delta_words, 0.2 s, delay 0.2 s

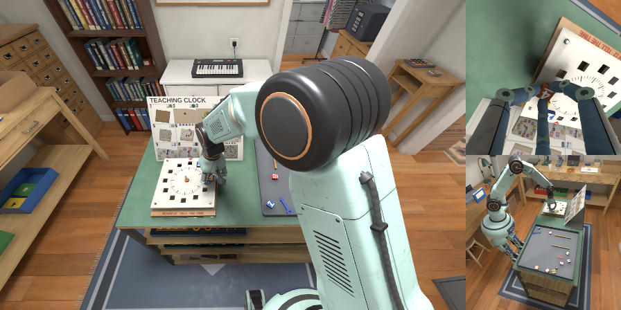R -80 600 390, -8 100 5, -99 -9 8, 21, tips 0 -14 146, 19 10 146, -18 9 146. Base. Head 0 50. Camera 702, 0 77 64, 100 0 0

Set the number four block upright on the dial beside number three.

R left 27 down 22 near 27 ccw 5 close 15t500505498i489495495m510496495 E500500
